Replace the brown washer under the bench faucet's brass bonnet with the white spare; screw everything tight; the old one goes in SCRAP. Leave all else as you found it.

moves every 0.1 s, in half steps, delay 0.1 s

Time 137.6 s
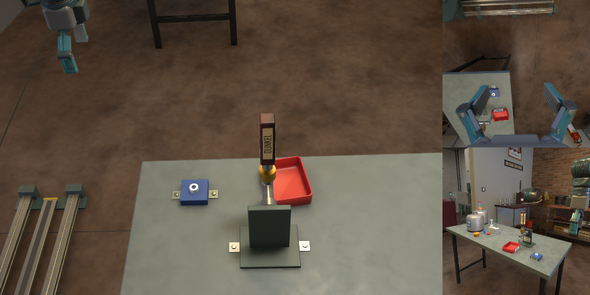C546 R412662476500600500502500600096e400611455

hold
B500503498
B500510492
B500520485
B500531477
B499540470
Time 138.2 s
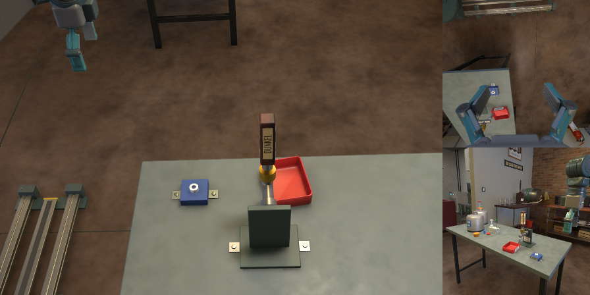C546 R418662477500600500505500600096e404611456

B498548464
B497554460
B494559456
B492562453
B490564450
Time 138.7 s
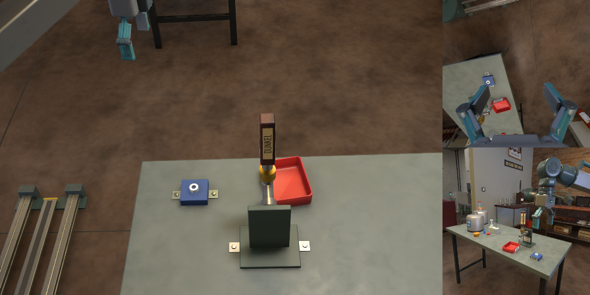C546 R446662484500600500520500598096e427611465

B487563450
B485561451
B484557453
B483553455
B483547460
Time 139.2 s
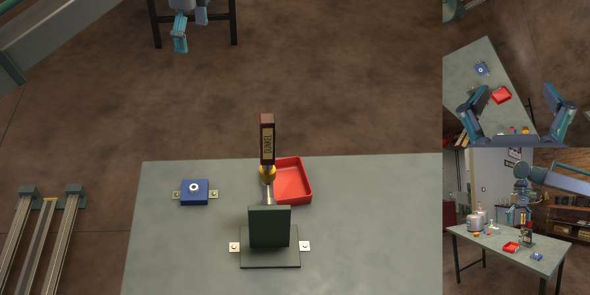C546 R474662486500600500538500592096e453611471

B484539465
B486531471
B489524477
B492516485
B496508493
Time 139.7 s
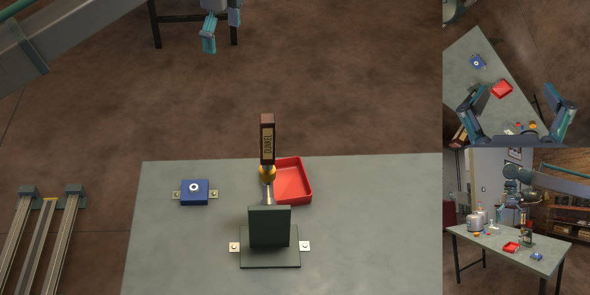C546 R489662484500600500549500587096e467611471

hold
hold
hold
hold
hold
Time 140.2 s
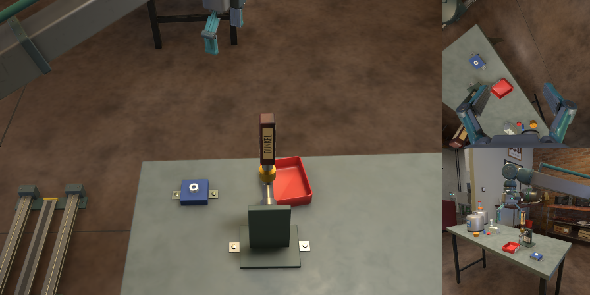C546 R489662484500600500549500587096e468611471

hold
R501498497500502500500
R503484489500508500500
R508468474500518500500
R516454446500532500500
R523448418500544500500
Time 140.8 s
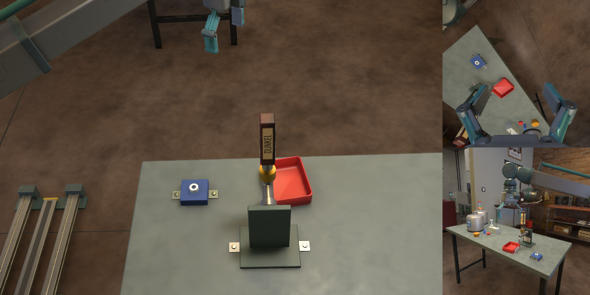C546 R490660482500600500553500585096e469609470

R529452395500552500500
R534458383500556500500
R535464378500558500500
R538468374500558500460
R538476371500560500460
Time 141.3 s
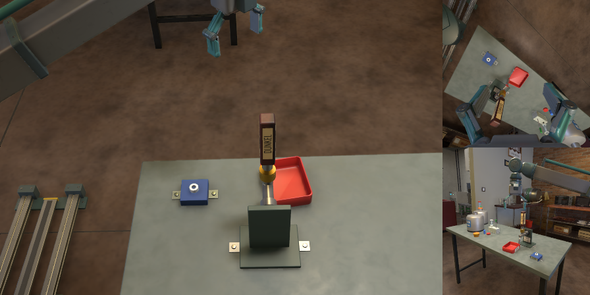C546 R496651462500600500579500562096e474601452

R538480371500558500460
R537486369498558501461
R536492372498558501500
R533504381498554501500
R529514398500548500500
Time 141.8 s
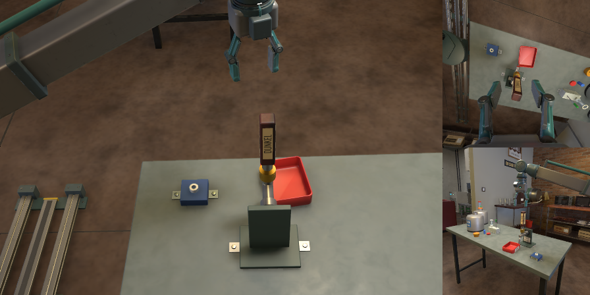C546 R504647436500600500597500524052e481597428

R521524426499536498500
R514526454499526498500
R507520477
R504512491
hold
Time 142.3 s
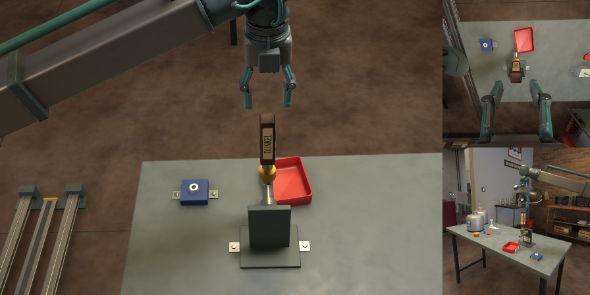C546 R508651421500600500600500499051e484601415

hold
hold
R498516501
R497532502
R498550504
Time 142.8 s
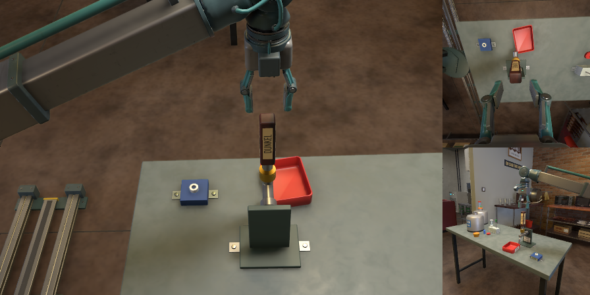C546 R508652421500600500600500498051e484602415

R499560503
R498564501
R500564500
R500554500
R500540500
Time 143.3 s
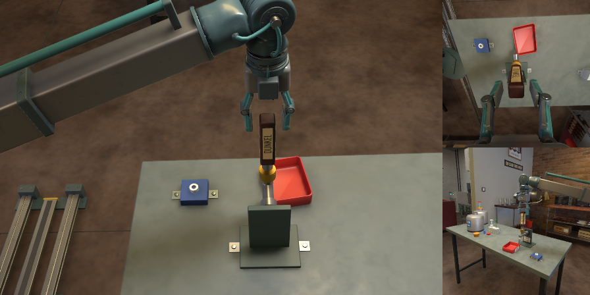C546 R508665421500600500600500498052e484612415

R500526500
hold
hold
R500500500500500500460
R500500500500500500460
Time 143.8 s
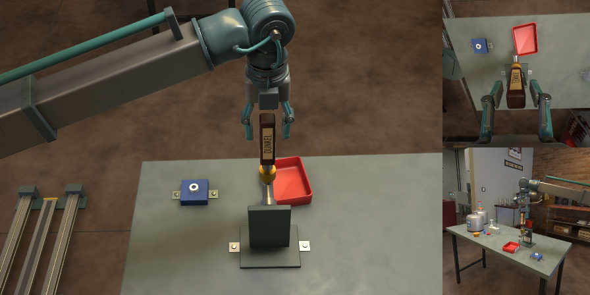C546 R508669421500600500600500498052e484617415

R500500500500500500460
R500500500500500500460
R500500500500500500465
hold
hold
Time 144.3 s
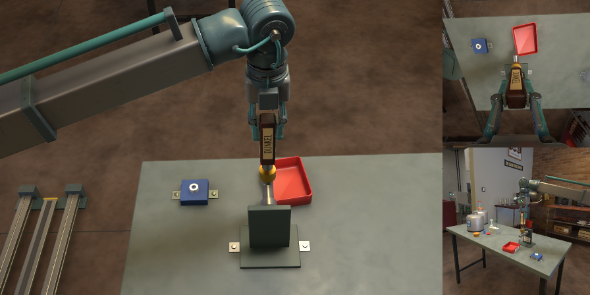C546 R508669421500600500600500498027e484617415

hold
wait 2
R500500500500480500500
R500500500500456500500
R500500500500418500500
R500500500500388500500
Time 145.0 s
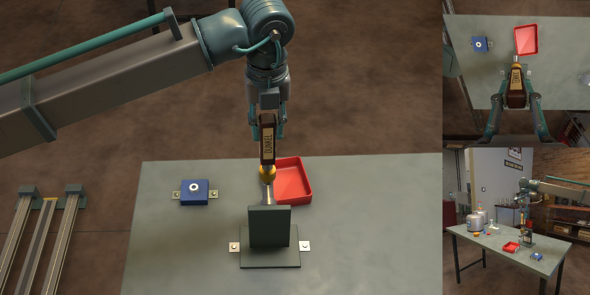C546 R508669421500600500600500507027e484617415

R500498500500368500500
R500498500500358500500
R500498500500354500500
R500498500500354500500
R500498500500354500500
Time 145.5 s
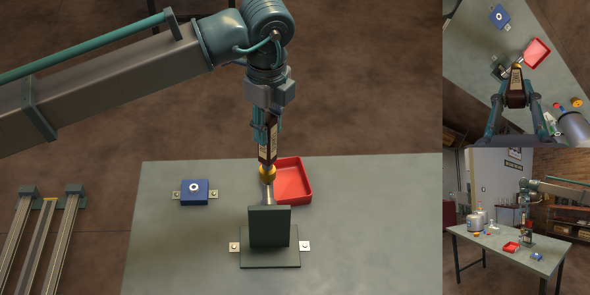C546 R507669421500600500558500582027e484617415

R499498498500354500500
R499498498500354500500
R500498500500354500500
R500498500500352500500
R500498500499352498500
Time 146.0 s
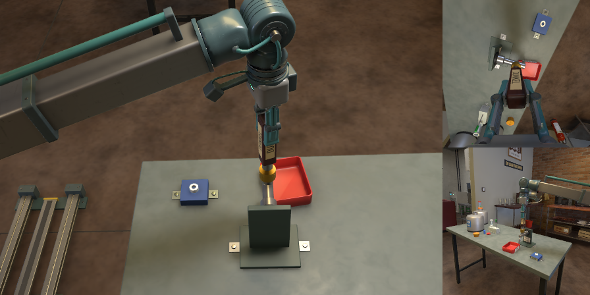C546 R507669421500600501460499592027e484617415

R500498500499354498500
R500498500499354498500
R502498499500354500500
R502500499500358500500
R500500500500384500500
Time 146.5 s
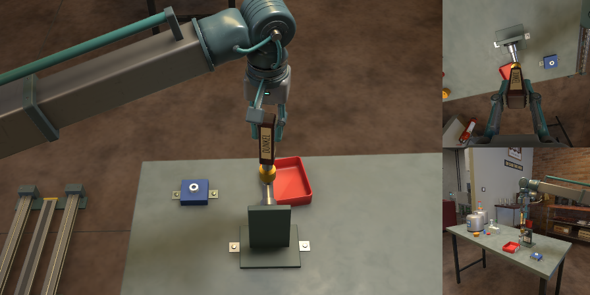C546 R507669421500600500401500513027e484617415

R500500500499416498500
R500500500499450498500
hold
hold
hold
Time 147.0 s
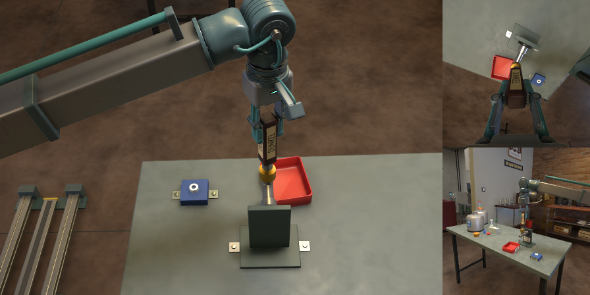C546 R508669421500600500410500456027e484617415

hold
hold
R500500500500500500518
hold
hold
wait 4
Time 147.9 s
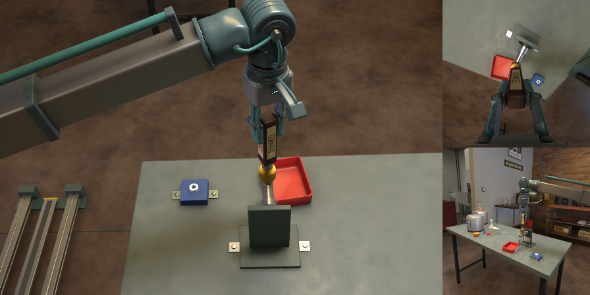C546 R508669421500600500411500455031e484617415

hold
R500500500500522500500
R500500500500564500500
R500500500500602500500
R500500500500624500500
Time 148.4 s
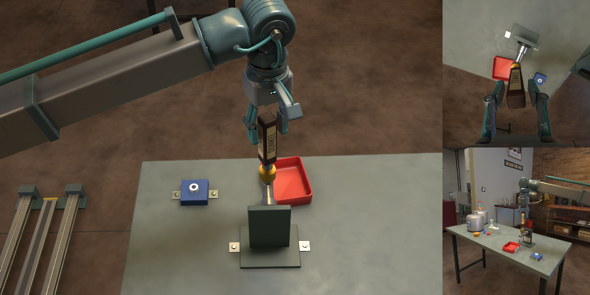C546 R508669421500600500406500466045e484617415

R500500500500630500500
R500500500500634500500
R500500500500634500500
R498500501500636500500
R498500501500636500500
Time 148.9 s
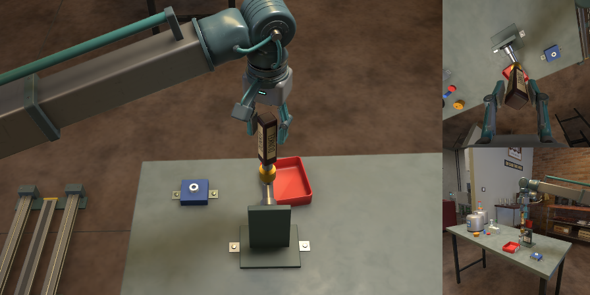C546 R508669421500600500415500553045e484617415

R500500500500636500500
R500500500500636500500
R500500500500636500500
R500500500500636500500
R500500500500634500500
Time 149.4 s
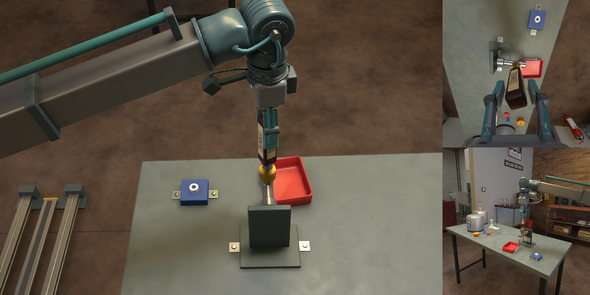C546 R507669421500600500495500600045e484617415

R500500500500634500500
R500500500500634500500
R500500500500636500500
R500500500500636500500
R500500500500636500500
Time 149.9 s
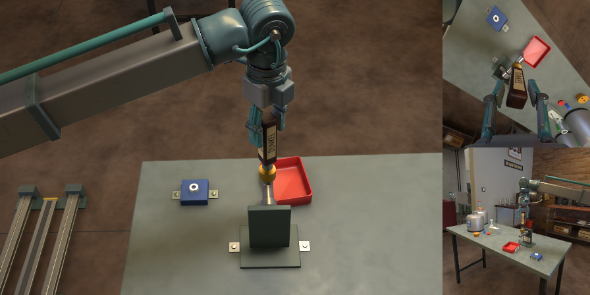C546 R507669421500600500578500562045e484617415

R500500500500636500500
R500500500500636500500
R500500500500636500500
R500500500500636500500
R500500500500634500500
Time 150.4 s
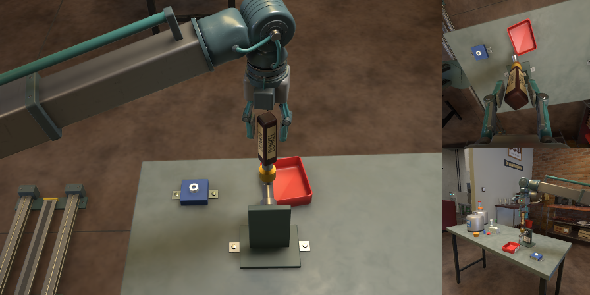C546 R507669421500600500596500471045e484617415

R500500500500620500500
R500500500500592500500
R500500500500560500500
hold
hold
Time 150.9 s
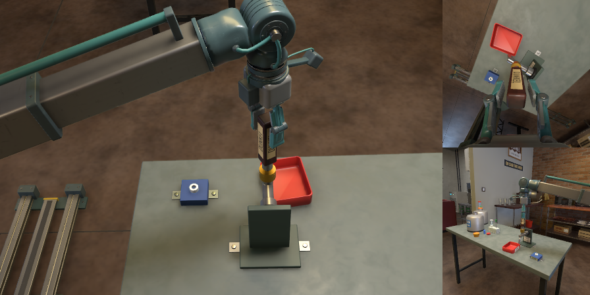C546 R507669421500600500550500413045e484617415

R500500500500504500500
R500498500500502500460
R500498500500500500460
R500500500500500500460
hold
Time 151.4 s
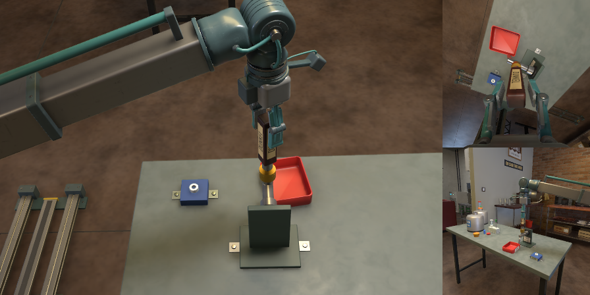C546 R507668421500600500544500410044e484617415

R500500500500500500464
hold
hold
hold
R500500500500490500500
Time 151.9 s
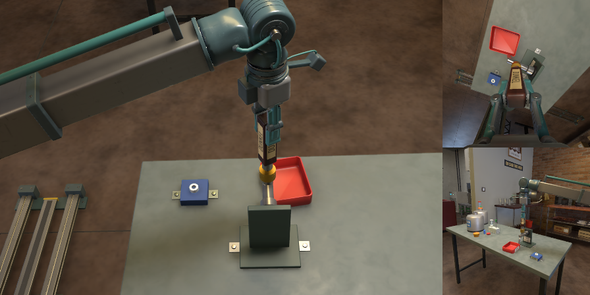C546 R507669421500600500544500410027e484617415

R500500500500470500500
R500500500500440500500
R500500500500408500500
R500500500500382500500
R500500500500368500500
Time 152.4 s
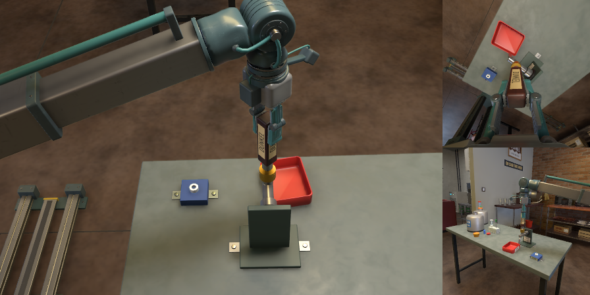C546 R507668421500600500567500426027e484617415

R500500500500362500500
R500500500500362500500
R500500500500362500500
R500500500500360500500
R500500500500360500500
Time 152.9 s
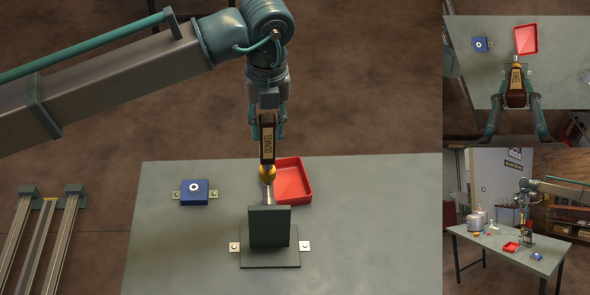C546 R507668421500600500599500512027e484617415

R498500501500360500500
R498500501500360500500
R498500501500360500500
R498500501500360500500
R498500501500360500500
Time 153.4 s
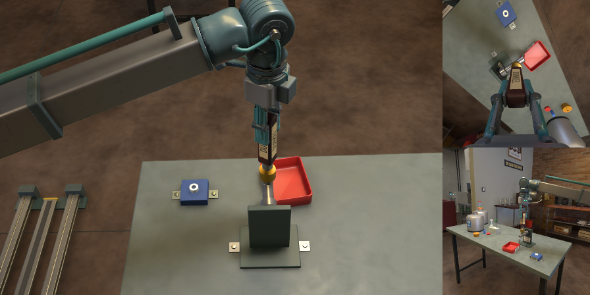C546 R508668421500600500545500589027e483617415

R498500501500360500500
R500500500500360500500
R500500500500360500500
R500500500500360500500
R500500500500360500500
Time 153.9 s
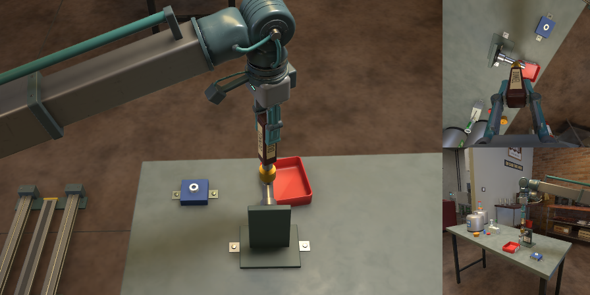C546 R508668421500600500451500587027e484617415

R500500500500360500500
R499500498500360500500
R499500498500360500500
R500500500500360500500
R500500500500360500500
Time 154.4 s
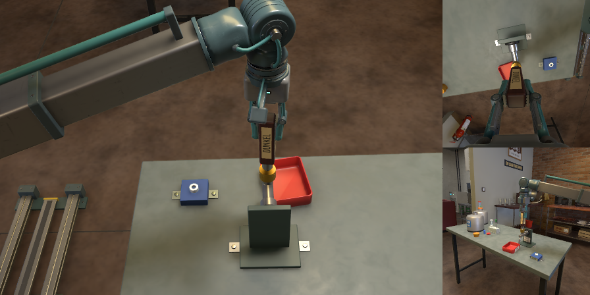C546 R507668421500600500400500507027e484616415

R500500500500362500500
R500500500500362500500
R500500500500360500500
R500500500500360500500
R500500500500374500500
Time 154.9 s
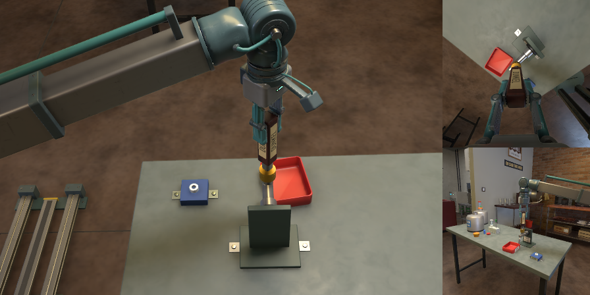C546 R507668421500600500439500421027e484616415

R500500500500402500500
R500500500500436500500
R500500500500466500500
R500500500500486500518
hold
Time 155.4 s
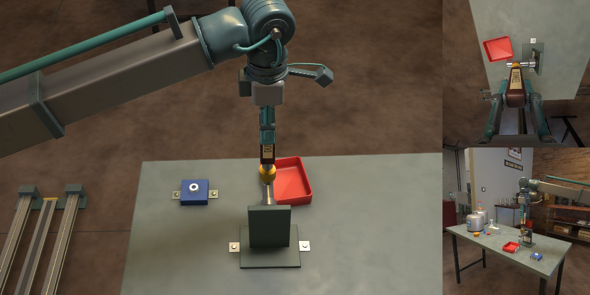C546 R507668421500600500499500400027e484616415

hold
hold
hold
hold
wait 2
R500500500500542500500
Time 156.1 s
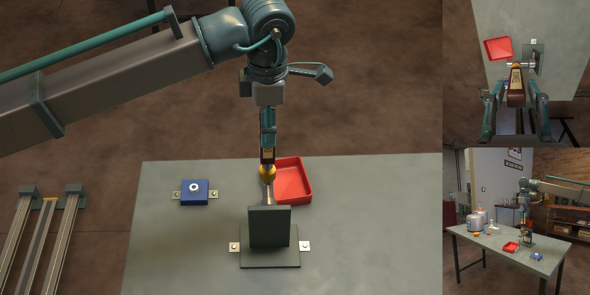C546 R507668421500600500501500400045e484616415

R500500500500584500500
R500500500500618500500
R500500500500630500500
R500500500500634500500
R500500500500634500500
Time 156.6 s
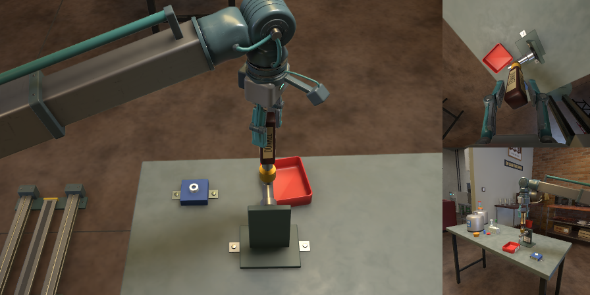C546 R507668421500600500441500419045e484616415

R500500500500634500500
R500500500500636500500
R500500500500636500500
R500500500500636500500
R500500500500636500500
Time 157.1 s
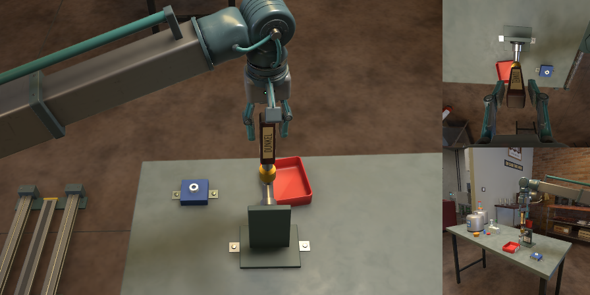C546 R507668421500600500400500502045e484616415

R500500500500636500500
R500500500500634500500
R500500500500634500500
R500500500500636500500
R500500500500636500500
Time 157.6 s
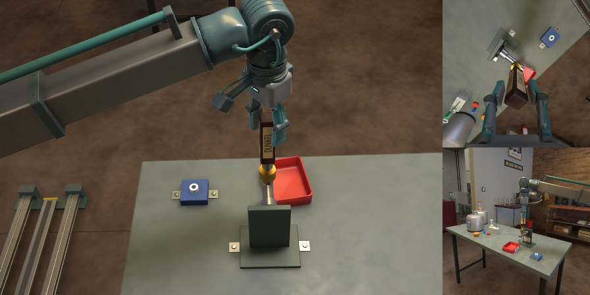C546 R507668421500600500444500583045e483616415

R500500500500636500500
R500500500500636500500
R500500500500636500500
R500500500500634500500
R500500500500634500500
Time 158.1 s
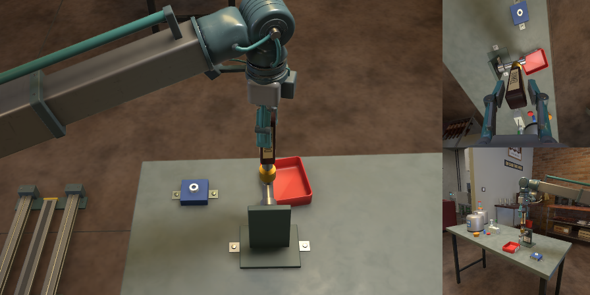C546 R507668421500600500535500594045e483616415

R500500500500636500500
R500500500500636500500
R500500500500630500500
R500500500500606500500
R500500500500576500500
